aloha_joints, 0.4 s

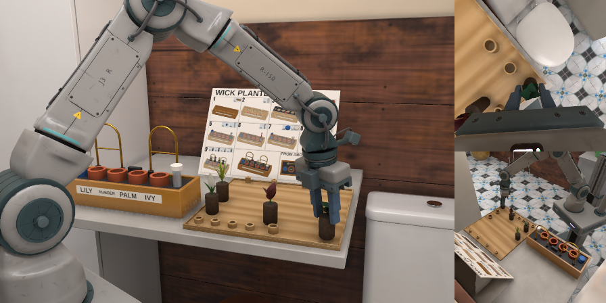R joints 6 34 -26 99 24 42 -30, 569 -231 67, 17 -5 -98, -25 -97 0, 36. Torso joints 491. Camera -190 -641 427, 72 65 -25, 67 -75 -2
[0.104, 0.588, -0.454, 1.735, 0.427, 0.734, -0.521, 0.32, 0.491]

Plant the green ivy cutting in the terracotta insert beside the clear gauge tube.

[-0.009, 0.450, -0.511, 1.741, 0.328, 0.849, -0.391, 0.24, 0.491]
